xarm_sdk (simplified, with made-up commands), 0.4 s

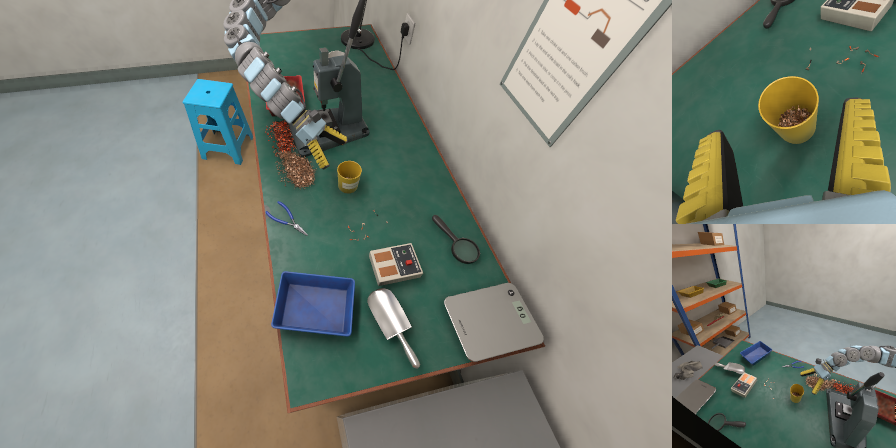R 682 61 120, 54 61 -58, 75 -66 0, 92. Base. Camera 1358 -115 844, -50 14 -85, 22 98 3
arm.set_servo_cartesian([682.4, 61.3, 119.9, 180.0, -54.8, 48.5])
arm.set_gripper_position(849)
base.move(0.0, 0.0, 0.0)

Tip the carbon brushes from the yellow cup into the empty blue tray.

arm.set_servo_cartesian([702.3, 76.8, 81.4, 180.0, -54.9, 48.5])
